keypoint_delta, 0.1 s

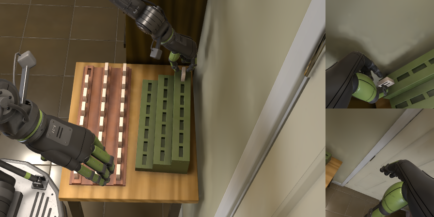R -115 746 370, 0 100 0, 99 0 -13, 96, tips 15 -12 123, 21 106 124, 4 106 125, -13 107 122, -28 104 102. L 128 1095 873, 3 100 0, -100 3 0, 10, tips 15 -29 124, 15 -65 125, 7 -44 70, -10 -41 62, -22 -40 56. Base. Camera 1235, 5 83 55, 100 -6 0

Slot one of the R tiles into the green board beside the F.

R500500500 L479481471495501501504501501t500502500i500499500m499500502r500500502l501501503 B500500500
